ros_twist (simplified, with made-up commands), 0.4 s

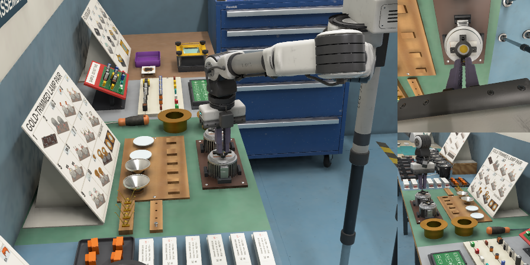R 573 9 98, -1 -1 -100, -99 -15 1, 8. Base. Camera 766 1242 741, -10 -90 -43, -99 12 -2

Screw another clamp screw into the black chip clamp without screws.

twist: {linear: {x: 0.000, y: 0.001, z: -0.019}, angular: {x: 0.00, y: 0.00, z: 0.00}}
gripper: {position: 0.000}
cmd_vel: {linear: {x: 0.000, y: 0.000}, angular: {z: 0.000}}
